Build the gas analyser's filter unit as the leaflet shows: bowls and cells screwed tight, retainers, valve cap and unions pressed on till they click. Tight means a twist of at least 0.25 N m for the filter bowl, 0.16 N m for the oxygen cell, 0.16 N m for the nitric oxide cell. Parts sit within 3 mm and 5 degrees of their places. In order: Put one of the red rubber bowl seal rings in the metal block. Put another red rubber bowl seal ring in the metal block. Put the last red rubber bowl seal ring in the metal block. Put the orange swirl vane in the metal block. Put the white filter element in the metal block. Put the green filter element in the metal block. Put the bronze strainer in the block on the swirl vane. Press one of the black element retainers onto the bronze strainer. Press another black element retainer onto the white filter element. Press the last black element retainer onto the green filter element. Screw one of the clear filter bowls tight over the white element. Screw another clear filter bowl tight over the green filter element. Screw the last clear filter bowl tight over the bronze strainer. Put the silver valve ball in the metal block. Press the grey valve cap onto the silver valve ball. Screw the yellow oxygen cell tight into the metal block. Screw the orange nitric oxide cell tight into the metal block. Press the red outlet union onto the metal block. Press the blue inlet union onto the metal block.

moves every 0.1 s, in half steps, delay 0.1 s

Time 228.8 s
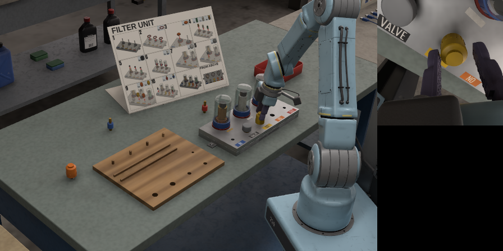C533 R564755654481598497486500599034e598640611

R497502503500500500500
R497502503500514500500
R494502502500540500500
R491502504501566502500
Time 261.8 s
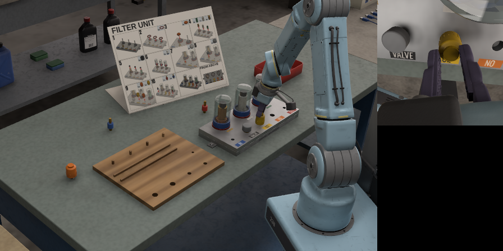C533 R562753655483598510551500586021e588636604

R494502507498598501500
R497502508498598501500
R497502508498600501500
R499500507500592500500
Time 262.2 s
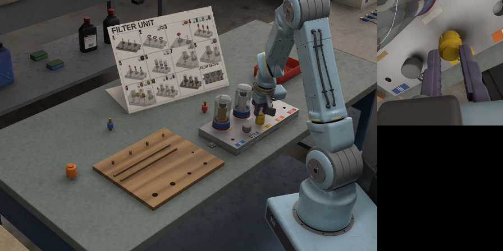C533 R561753657494598518595500531021e574637599

R500500506500578500500
R500500506500550500500
hold
hold
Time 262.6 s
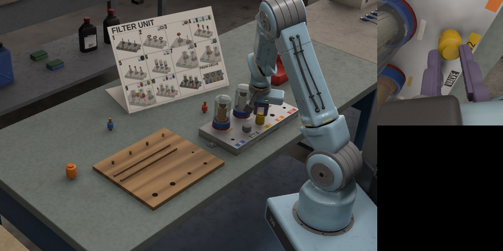C533 R561753659505598519597500477021e560640596

R498500501500500500518
R496500501
R494500500500498500500
R494500500500492500500
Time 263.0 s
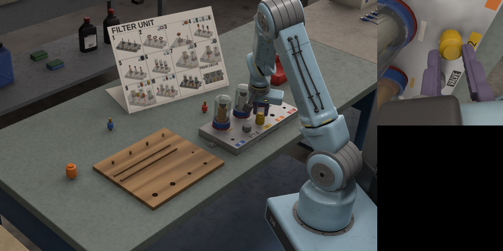C533 R561753659505598519597500475029e560641596

R493504499500470500500
R497508493500446500500
R500508489500426500500
R501506487500412500500
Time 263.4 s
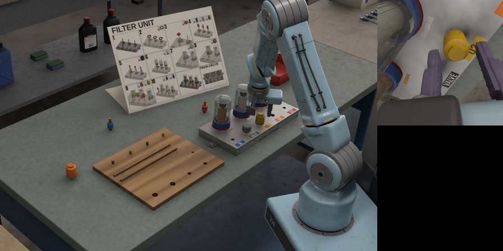C533 R560754658501598519600500497039e564639597

R504506488500410500500
R507506486502408499500
R508508488502406499500
R510508492500404500500
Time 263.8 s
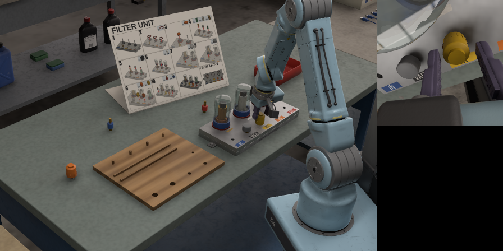C533 R560756655489598515580500560039e580637603

R512508493500402500500
R515508494500398500500
R514508497499404498500
R513504499499418498500
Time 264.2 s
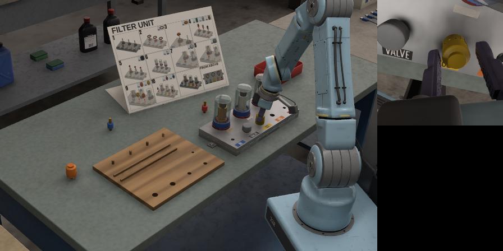C533 R563757654481598504518500598039e594639610

R509502501500442500496
R505500502500472500500
R500500504500492500484
R498500505
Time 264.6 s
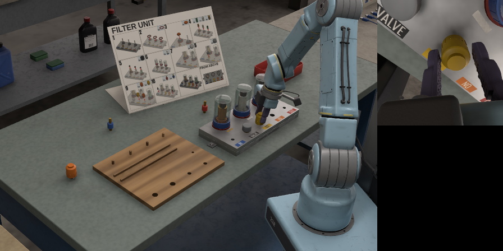C533 R565758654482598495474500596035e600642614

hold
hold
R496500501498536501500
R492500501499570503490
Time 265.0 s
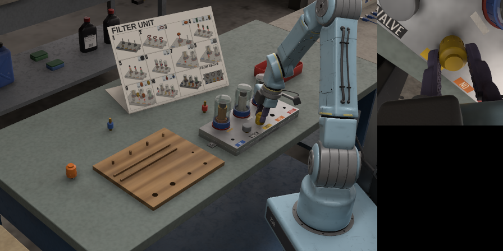C533 R565758654482598495473500596028e600642614

R490500502501584502500
R500500500500500500500
hold
hold
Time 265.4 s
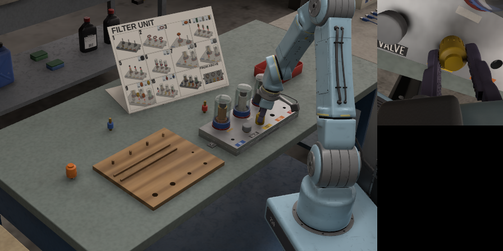C533 R563758654481598501506500600028e596640612

hold
hold
hold
R500500500500504500500
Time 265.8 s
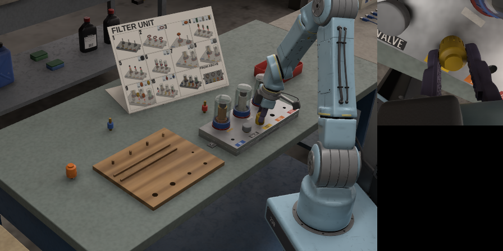C533 R564758654481598500499500600028e597641612

R500500500500510500500
R498500501500512500500
R498500501500510500500
hold
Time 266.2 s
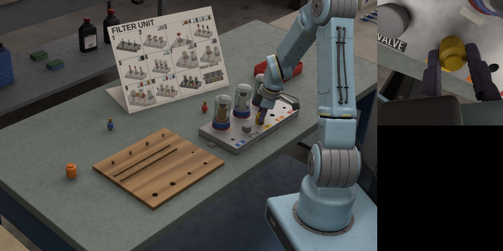C533 R563758654481598501504500600028e596640612

R500500500500504500500
hold
hold
R500500500500502500514
R499500498500502500510
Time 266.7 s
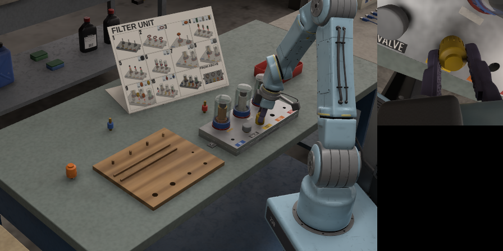C533 R563758654481598501506500600028e596640612

hold
hold
hold
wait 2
R500484500
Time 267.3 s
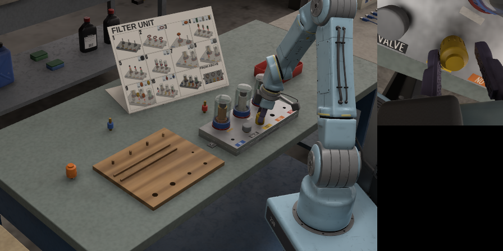C533 R563758654481598501507500600038e596640612

R499462498500500500504
R491430493
R475408486
R442404469
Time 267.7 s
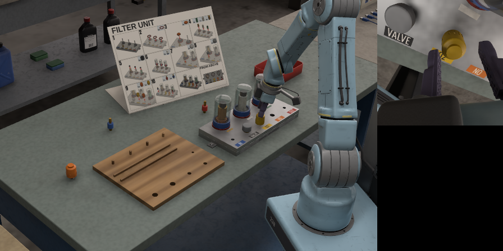C533 R563750654481598501507500600042e596636605

R413418455500498500500
R394448445
R387480444
R382496442
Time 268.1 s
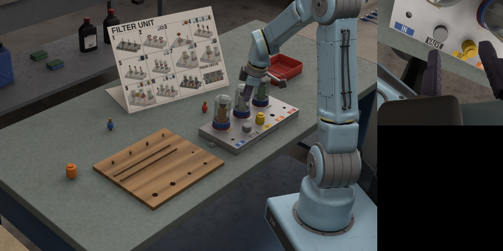C533 R546733644481598502506500600042e590630590

R384500441500498500500
R386500440
R386500442499498503500
R384500443
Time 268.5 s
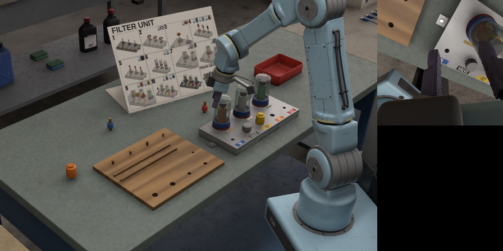C533 R521732631482598501505500600042e580631588

R384500441500498500500
R383500439500498500500
R386498442
R384498443e433528499
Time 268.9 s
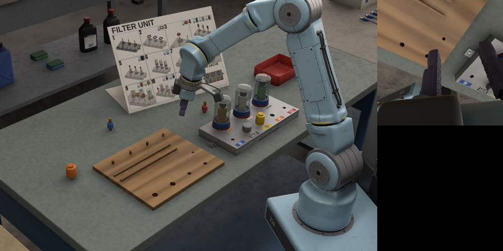C533 R496732618481598501504500600042e566634588

R384500443501498502500
R384500441
R384500441
R386500442500498500500
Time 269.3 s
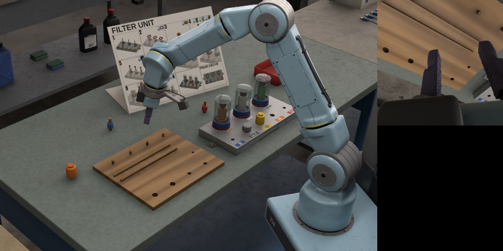C533 R471732604481598501503500600042e550641586

R384506441
R384530441
R384556441499498503500
R389580443
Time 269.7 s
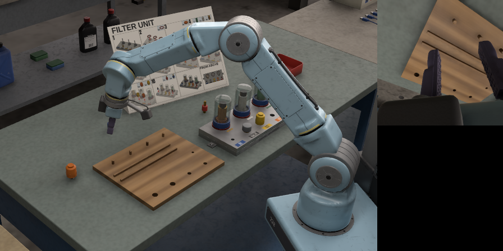C533 R446735591482598501501500600042e532653581

R403588451
R430572466
R463544483
R488518496
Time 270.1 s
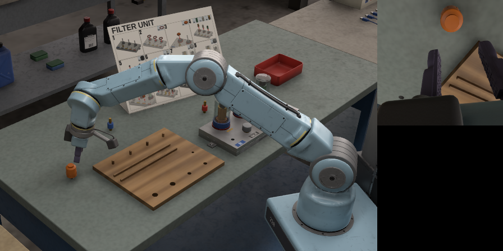C533 R426752579481598500500500600042e514674575

hold
hold
hold
R492506501
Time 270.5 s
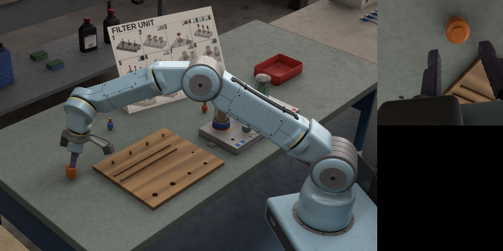C533 R425754579481598500501500600042e512676575

R486512501
R490528502
R496538501
R499534503
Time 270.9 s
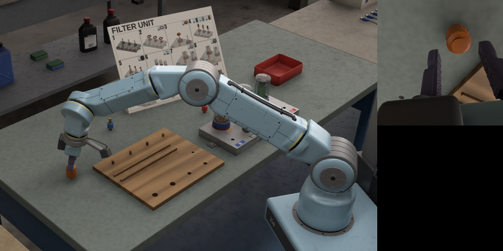C533 R423758579481598500501500600042e510680575

R500522504
R500510504
hold
R499500498
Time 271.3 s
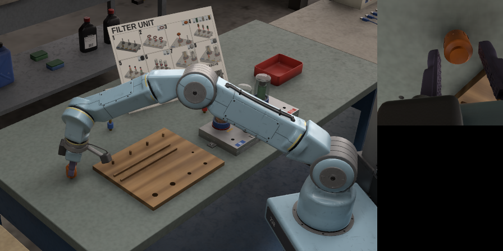C533 R423762580481598500501500600042e509682576

R501498497500500500478
R500500500
hold
hold
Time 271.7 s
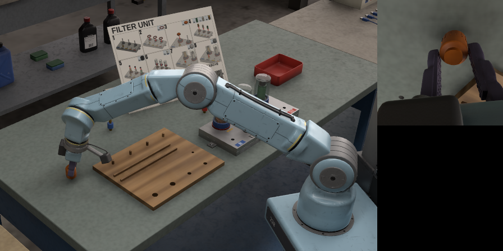C533 R423762580481598500501500600029e509682575

hold
hold
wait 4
R502482499
R508460503
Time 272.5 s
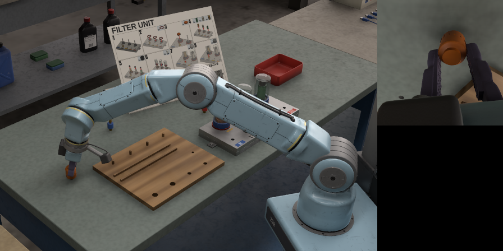C533 R423762580481598500501500600028e509682575

R531428518
R558406533e557414524
R588390549e584390531
R607394556e598390530
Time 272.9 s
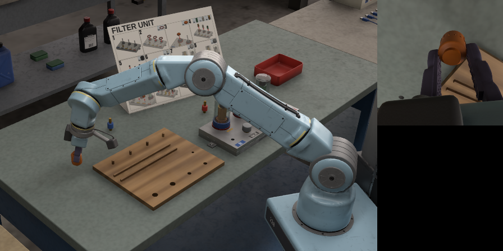C533 R429748583480598500501500600028e517670578

R617404561e605398527
R620418562
R616450563501500497500
R616482563
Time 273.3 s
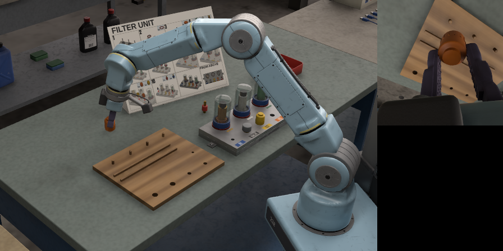C533 R453727597480598500501500600028e539648584

R619498565
R616500563
R613500562
R616500563
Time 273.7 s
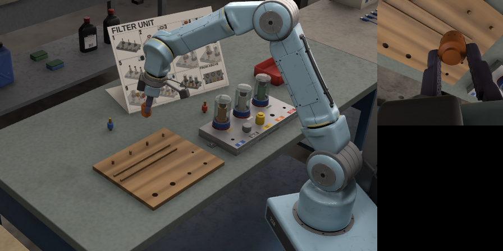C533 R477725611480598500501500600028e557638587

R618500563
R615502562499500498500
R615502562
R613500562
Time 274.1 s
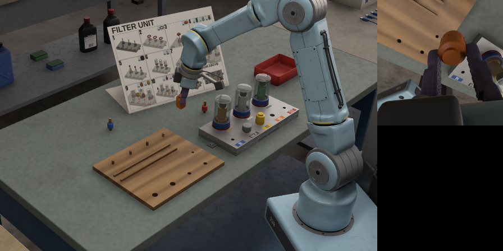C533 R502725625480598500501500600028e572632587

R613500562e554490506
R616500563e553492509
R616500563
R615502562
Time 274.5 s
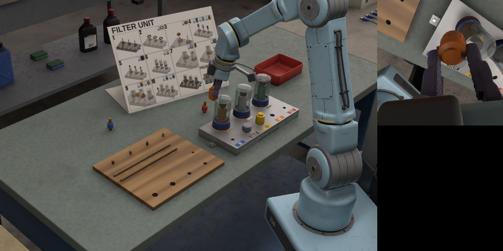C533 R527725640480598500501500600028e584630589

R613510562
R616522563
R616552563
R613582562
